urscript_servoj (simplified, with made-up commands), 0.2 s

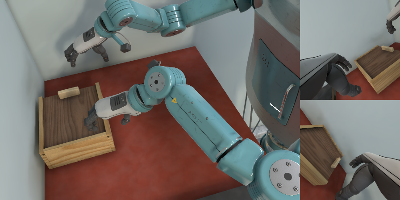R joints 73 21 -38 89 13 -103 22, 649 -243 1024, 7 -36 -93, 99 -4 9, 90, tips 15 -5 124, 21 99 125, 4 99 125. L joints 88 23 -71 94 40 -71 71, 629 23 1012, 19 -27 -94, -98 4 -21, 60, tips 15 -9 124, 21 -85 125, 4 -84 125. Torso joints 258. Base. Camera 602 519 1575, -12 -69 -72, -96 26 -9
right: servoj([1.2729, 0.3581, -0.6598, 1.5487, 0.2190, -1.7892, 0.3775])
right: rq_move(17)
right: set_thumb([0.015, -0.005, 0.124])
right: set_index([0.021, 0.099, 0.125])
right: set_middle([0.004, 0.099, 0.125])
left: servoj([1.5321, 0.4056, -1.2459, 1.6485, 0.7058, -1.2421, 1.2424])
left: rq_move(95)
left: set_thumb([0.015, -0.009, 0.124])
left: set_index([0.021, -0.085, 0.125])
left: set_middle([0.004, -0.084, 0.125])
set_torso([0.258])
set_base([0.000, 0.000, 0.0000])

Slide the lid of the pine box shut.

halt
